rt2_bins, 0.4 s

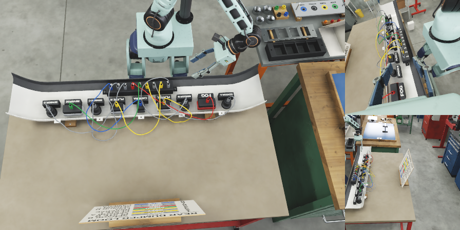R 263 148 220, 1 -70 -71, -100 0 -1, 69. Base. Camera 1014 -67 1397, -41 7 -91, 7 100 5

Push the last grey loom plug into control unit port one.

0 128 134 134 128 128 128 128 128 128 128
